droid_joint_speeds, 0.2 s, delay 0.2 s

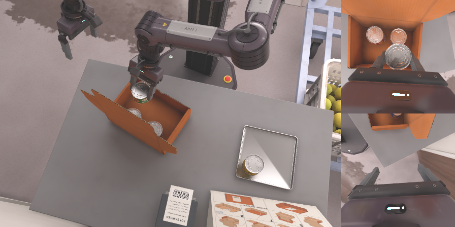R joints 134 55 -123 124 -76 10 72, 446 -241 280, 21 -2 -98, 97 -13 21, 110. L joints 92 9 -107 104 -71 -28 -5, 460 -38 130, 44 -6 -90, -15 -99 0, 64. Torso joints 770. Base. Camera 833 269 1119, -32 -17 -93, -42 91 -2

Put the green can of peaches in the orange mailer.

[0.00, 0.01, 0.00, 0.01, 0.00, 0.00, 0.00, 0.00, -0.26, -0.09, -0.22, -0.25, 0.31, -0.18, -0.21, 0.51, 0.000, 0.000, 0.000, 0.00]
